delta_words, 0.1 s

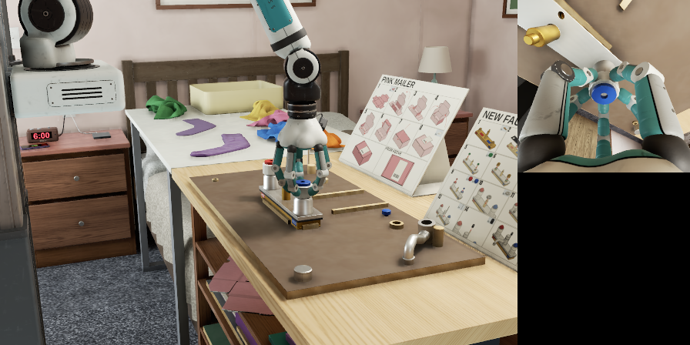R 84 354 1200, 0 100 0, 9 0 -100, 38, tips 0 -27 146, 26 -9 146, 16 23 146, -16 21 146, -25 -8 146. Base. Camera 457, -1 26 97, 100 2 0

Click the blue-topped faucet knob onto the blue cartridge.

R left 1 tipaway 0 close 1t500500499i500500499m499500499r500500499l500501499 B500500500
